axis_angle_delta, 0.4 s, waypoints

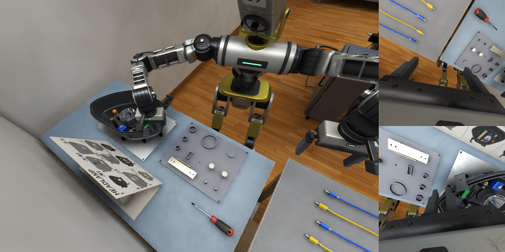R 407 -342 186, -1 0 -100, 30 -95 0, 18. L 459 240 366, 0 0 -100, 0 -100 0, 110. Base. Camera 763 -15 836, -52 -23 -82, -32 94 -7

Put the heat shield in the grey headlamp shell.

right position: 3.5 7.6 -3.7; rotation: 0.01 0.00 1.00 34.6
left position: 0.0 0.0 0.0
